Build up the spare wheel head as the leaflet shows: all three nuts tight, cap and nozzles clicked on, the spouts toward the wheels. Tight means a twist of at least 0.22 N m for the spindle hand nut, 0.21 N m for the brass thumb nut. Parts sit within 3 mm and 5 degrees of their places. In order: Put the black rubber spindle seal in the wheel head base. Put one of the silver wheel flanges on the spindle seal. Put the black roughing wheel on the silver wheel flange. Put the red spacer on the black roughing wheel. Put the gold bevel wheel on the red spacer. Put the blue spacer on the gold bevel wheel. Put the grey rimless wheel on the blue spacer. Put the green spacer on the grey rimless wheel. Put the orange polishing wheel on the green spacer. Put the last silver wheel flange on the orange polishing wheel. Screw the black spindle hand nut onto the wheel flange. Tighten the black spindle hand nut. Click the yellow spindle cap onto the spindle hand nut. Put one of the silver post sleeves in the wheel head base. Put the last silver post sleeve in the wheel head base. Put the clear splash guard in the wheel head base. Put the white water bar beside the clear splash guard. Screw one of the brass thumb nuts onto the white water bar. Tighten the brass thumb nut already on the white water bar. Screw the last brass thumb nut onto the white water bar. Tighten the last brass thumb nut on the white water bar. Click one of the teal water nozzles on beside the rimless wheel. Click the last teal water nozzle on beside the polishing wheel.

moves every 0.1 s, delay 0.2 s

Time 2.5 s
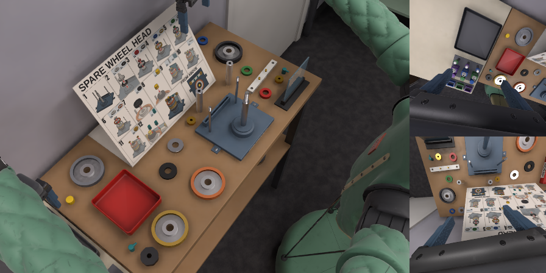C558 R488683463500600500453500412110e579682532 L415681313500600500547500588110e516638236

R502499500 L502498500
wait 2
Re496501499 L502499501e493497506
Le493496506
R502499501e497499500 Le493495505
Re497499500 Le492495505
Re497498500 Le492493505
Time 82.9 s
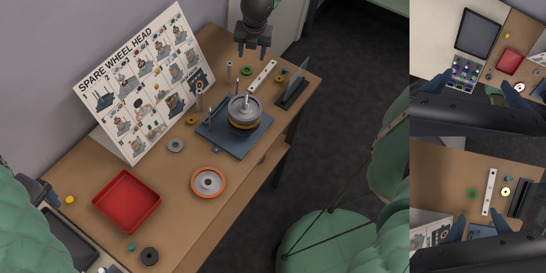C558 R531734475503600507596499473056e620650554 L415681313500600500547500588110e506593229

R501526510498508502500
R501517505
R501509502500501501503
R501503500
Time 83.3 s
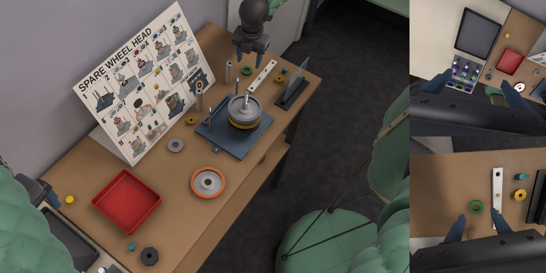C558 R531749482501600500589499454056e628659555 L414681313500600500547500588110e506593229

R501500500
R501499500500500500495
hold
hold
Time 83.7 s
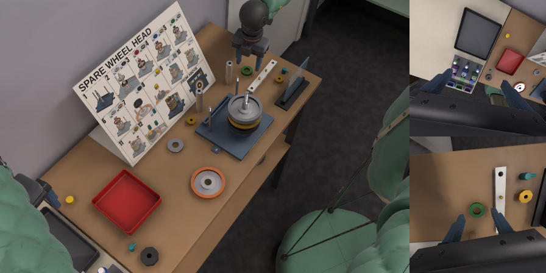C558 R531752483500600500588500453059e628660555 L414682313500600500547500588110e506593229

hold
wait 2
R501502501
R500506501499499501500
R500511500
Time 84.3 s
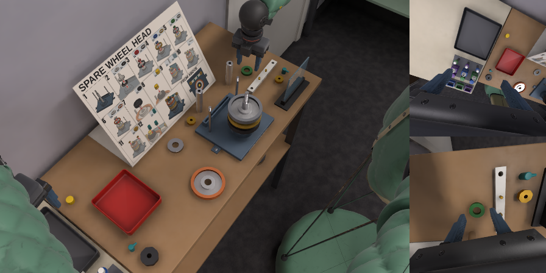C558 R531752483501600500588500453054e628660555 L414681313500600500547500588110e506593229

R501515500e491507497
R501513500e492505498
R501508501500500500460e493504498
R501504501500500500460
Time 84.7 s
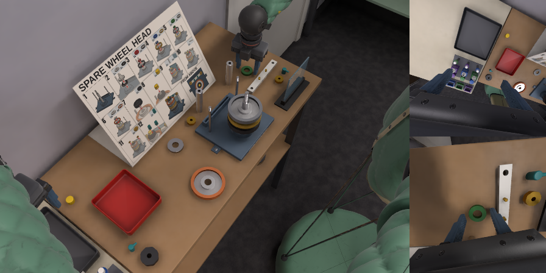C558 R530758483500600499589500454054e627662555 L415681313500600500547500588110e506593229

R501501500500500500460
R502499500500500500460
R502499500500500500490
R501499500500500500490
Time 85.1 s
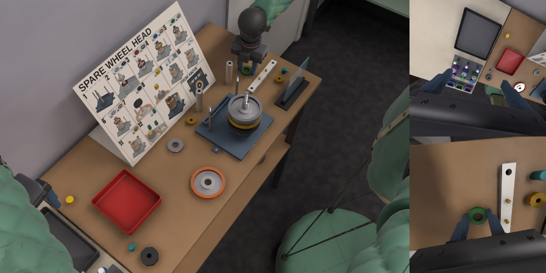C558 R530760483500600500589500454039e626663554 L414681313500600500547500588110e506593229

R501499500500500500490
hold
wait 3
R501494501
R501489500
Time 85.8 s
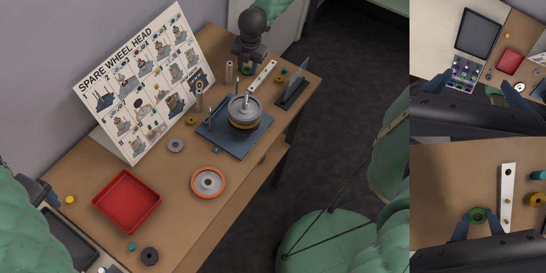C558 R530760483500600500589500454038e626663554 L414681313500600500547500588110e506593229

R502479495500499501500
R504470489500497500500
R507461480500494500500e491484500
R509456471500492500500
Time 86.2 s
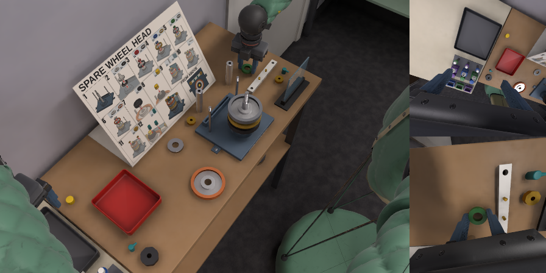C558 R530755482500600500589500454038e627661555 L414681313500600500547500588110e506593229

R511452463500490500500
R511452460500489499500
R510451458499489499500e472481494
R507455458499489500500e468480492
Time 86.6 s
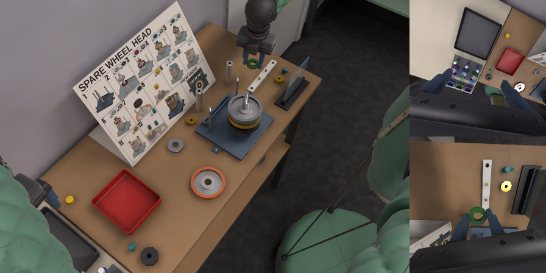C558 R534737470499600500593501464038e624654555 L415681313500600500547500588110e506593229

R502458455500488500500e459482488 Le493498509
R495464453500488499500e450485484
R487470451499489499500e444487478 Le494496508
R481475450499489500500e442489475
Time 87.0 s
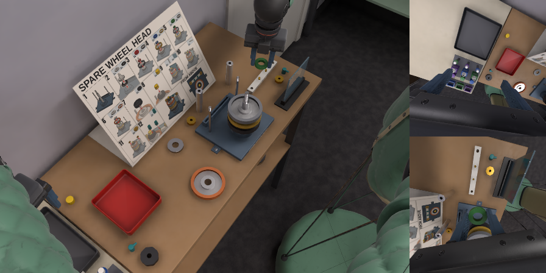C558 R536717451499600500598501481038e611645552 L415681313500600500547500588110e505593229

R479482454500490500500e444493472 Le494502507
R480488460500492501500e451496472
R485496471499494501500
R492500483499496501500
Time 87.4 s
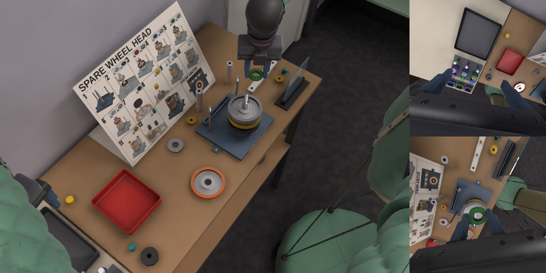C558 R528707430501600500600499498038e587639541 L414681313500600500547500588110e505592230

R497503493
R501503499
R502502500500500500500
hold
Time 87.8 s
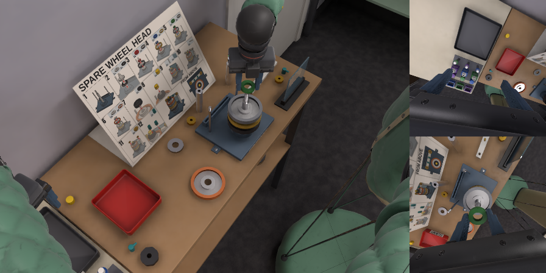C558 R523707421500600500600500504038e577640535 L414681313500600500547500588110e506592229

R501499500
hold
hold
R502500501
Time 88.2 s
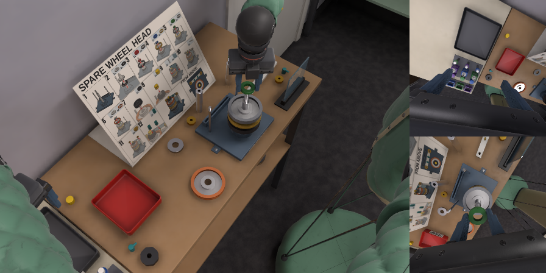C558 R523707421500600500600500504038e577640535 L414681313500600500547500588110e506593229

R502503501
R501507500
R501511500
R501514500
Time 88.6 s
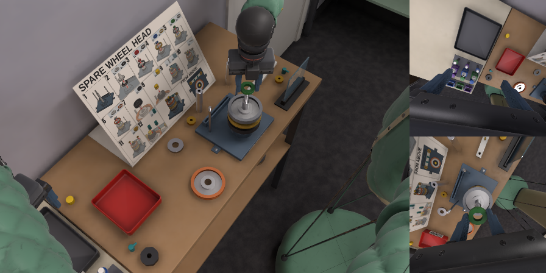C558 R523708421500600500600500504038e577641535 L415681313500600500547500588110e506593229

R501516500
R502519501
R502521501e496511496
R502520501e497512497
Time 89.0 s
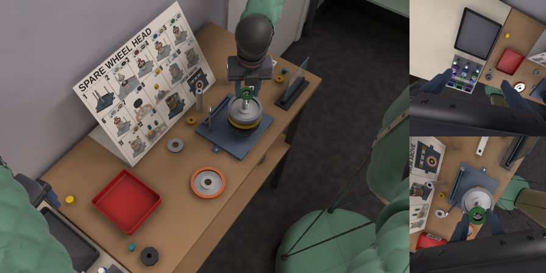C558 R523715421500600500600500504038e576645534 L414682313500600500547500588110e506593229

R501517500e497514497
R501516500e497512497
R501512500
R501506500
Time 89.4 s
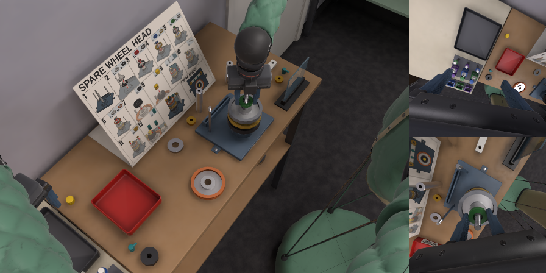C558 R523724421500600500600500504039e576650534 L415681313500600500547500588110e506593229

R501504500500500500514
R501501500500500500511
hold
R502499500
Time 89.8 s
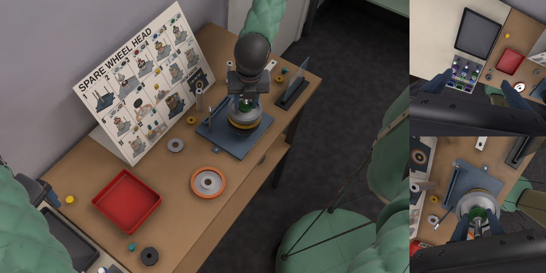C558 R523728421500600500600500504038e576652534 L415681313500600500547500588110e506592229

hold
hold
hold
hold
hold
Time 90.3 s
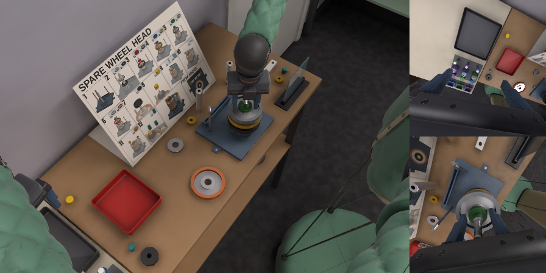C558 R523728421500600500600500504049e576652534 L415681313500600500547500588110e506592229

R501491500
R501482500
R501470499
R502462497501499500505
R502468491502497500500e486480491
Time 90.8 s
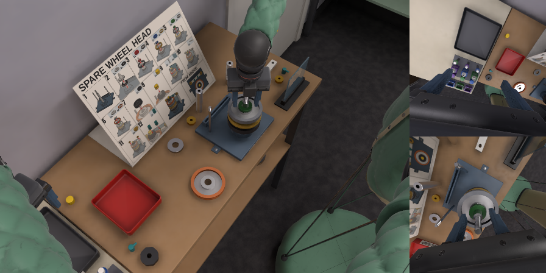C558 R523723421500600500600500504049e576651534 L414682313500600500547500588110e506592229

R502478481503495501514e477482483
R502494470505493501500
R500509462507491501512
R496522457508488501500
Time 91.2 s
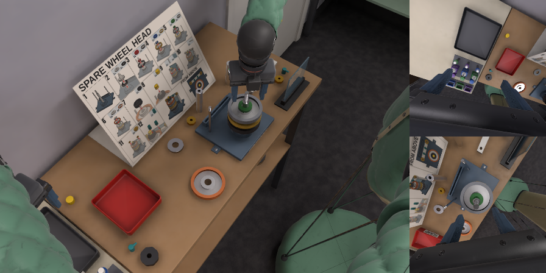C558 R524711415499600503600501509063e571642531 L415681313500600500547500588110e506592229

R489529456508487501512
R482533459508487502500e454513447
R475534463508487503511e458511446 Le493501508
R468533467508487504500e464510448
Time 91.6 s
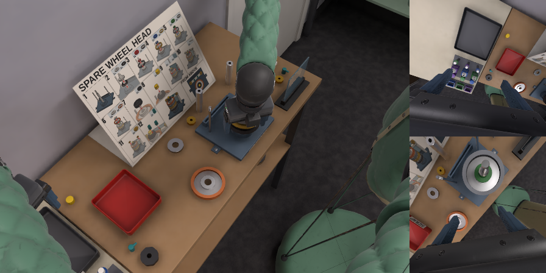C558 R520722396497599515596499527087e551644512 L414682313500600500547500588110e505592230

R463533471507487504508
R463533476506488504500
R468531481506490504503
R477527486504493503500
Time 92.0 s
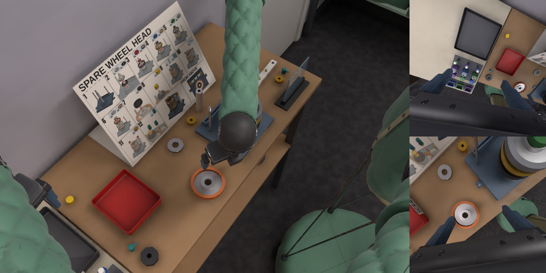C558 R505738382488596525589499545106e535648489 L414681313500600500547500588110e506592230

R486523492502496502500
R494515498
R499508500
R501503501
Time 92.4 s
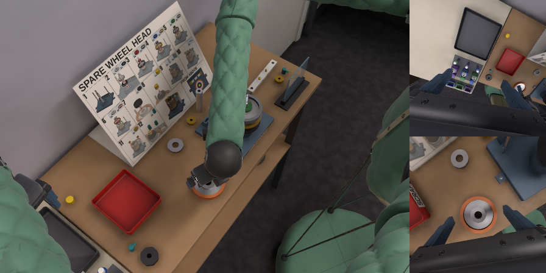C558 R496749376483594529585499553109e529653477 L414682313500600500547500588110e506592230

R502500500500500501500
R501499500
hold
hold
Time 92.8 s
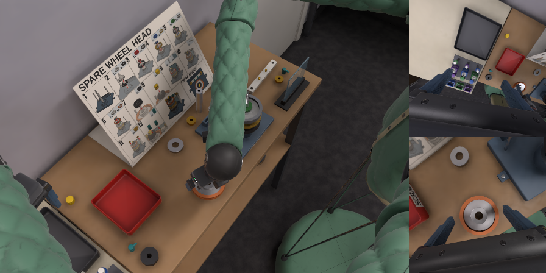C558 R496751376482594529585500553109e529655476 L415681313500600500547500588110e506592230

hold
R502502501e499502498
R502506501e499505497
R501511500e499510496
R501514500500499500500e499511495
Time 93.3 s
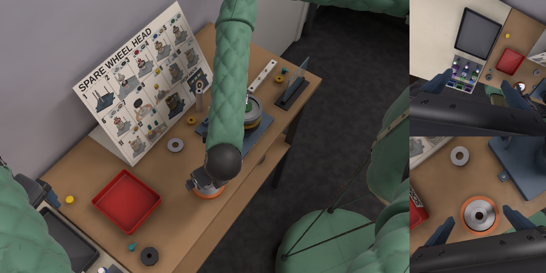C558 R496752376482594529585500553109e529655476 L414681313500600500547500588110e506592230

R501512500
R501507500500500500460
R502504500500500500460
R502500501500500501460
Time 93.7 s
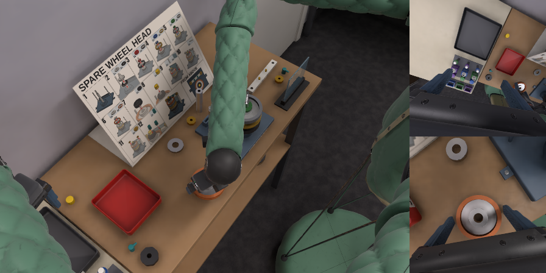C558 R495757376482594529584500554109e529658475 L414681313500600500547500588110e506592230

R501499501500500500490
R501499500500500500490
R501499500499500501490
hold
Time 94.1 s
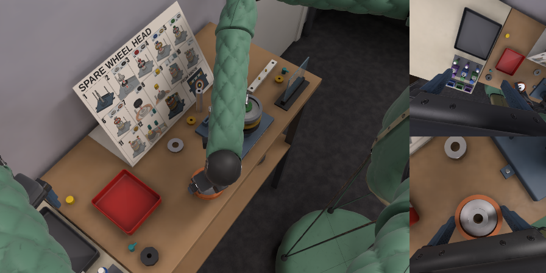C558 R496758376482594529585499553099e529659475 L415681313500600500547500588110e506592230

hold
R502499500500500500500
hold
hold
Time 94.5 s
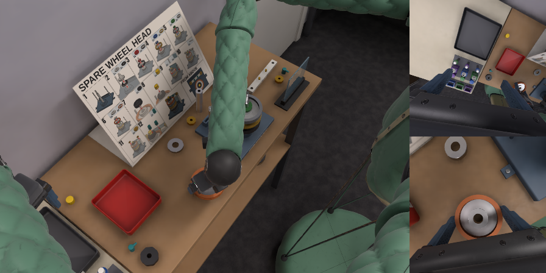C558 R496758376482594529585500553099e529659475 L414681313500600500547500588110e506592230

R501499501
hold
hold
R501495500
R501490501
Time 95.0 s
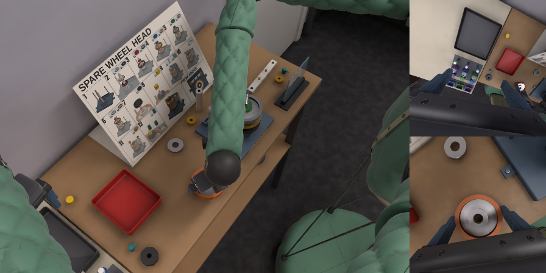C558 R496758376482594529585500553099e529659475 L414681313500600500547500588110e506592230

R503479503
R505468505
R507456510e503474511
R510449515e506470516
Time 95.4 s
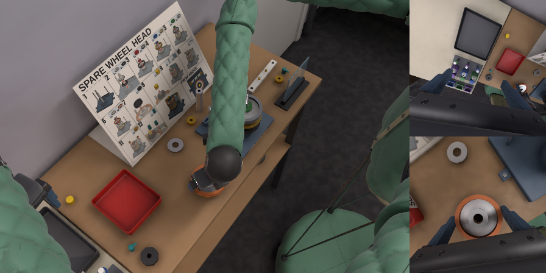C558 R496753377482594529585500553099e529657476 L414682313500600500547500588110e506592230

R512443518e509467521
R514441521e512466522
R514442521e514466523
R514444522e516468523
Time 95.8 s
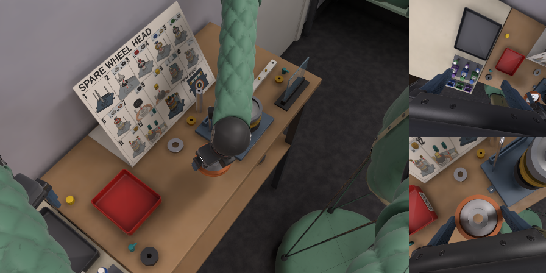C558 R500731383482594529584500554099e533643485 L414681313500600500547500588110e506592229

R513450521e516472521
R514459521e516478520
R514469521e516484520
R514478521e516488520
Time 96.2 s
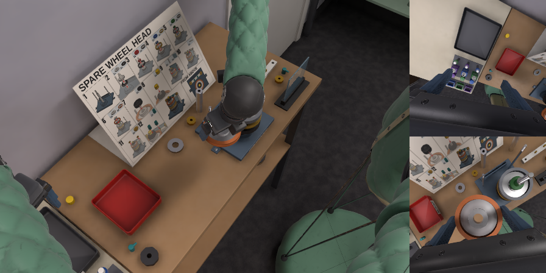C558 R505709393482594529584500554099e540628496 L415681313500600500547500588110e506592229

R516488524
R517494528
R519499531
R522501535
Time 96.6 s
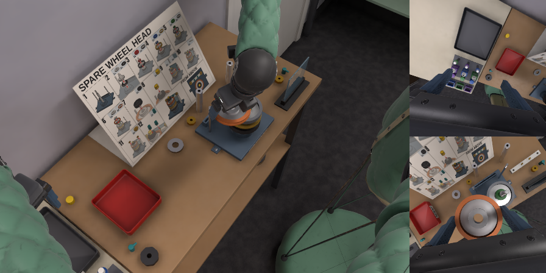C558 R511701403482594529584500554099e548622506 L414681313500600500547500588110e506592229

R522503533e526503528
R519504529e523503523
R515505522e517505516
R510507513e509508509
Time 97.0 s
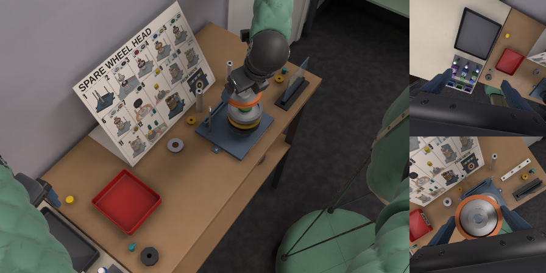C558 R520703417482594529584500554099e560622518 L415681313500600500547500588110e506592229

R505506506e503507504
R502503502
hold
hold
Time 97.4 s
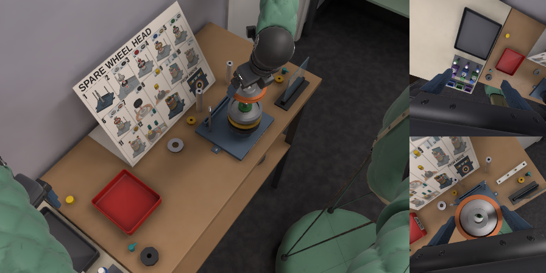C558 R523706422482594529584500554099e565624524 L414682313500600500547500588110e506593229

hold
R502499501
R502501501
R501505501
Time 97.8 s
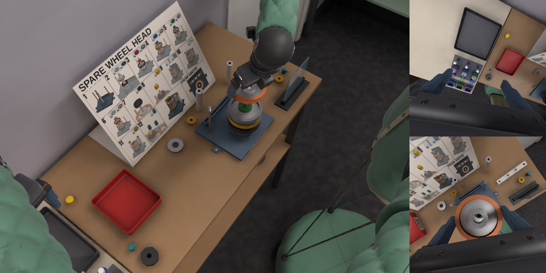C558 R523706422482594529585500553099e565624524 L414681313500600500547500588110e506592229

R501508500
R502510500
R502512501
R502514501
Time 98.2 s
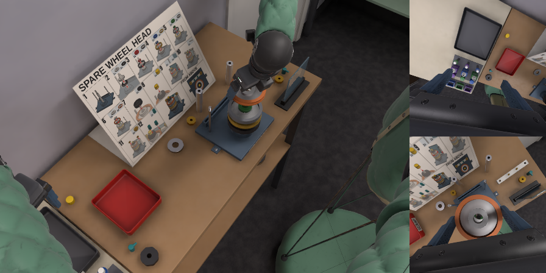C558 R523710422482594529585500553099e565626524 L414681313500600500547500588110e506592229

R502515500
R502516500e495512496
R502516500e495510496
R501513500
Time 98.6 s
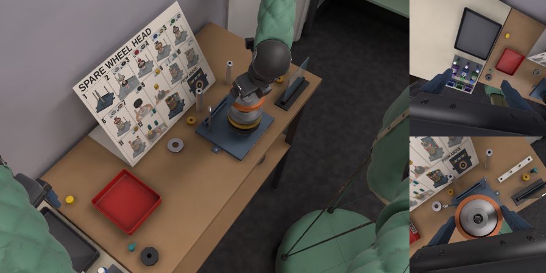C558 R523717423482594529585500553099e564631524 L414681313500600500547500588110e506592229

R501510500
R502508501
R502504501500500501514
R502501500
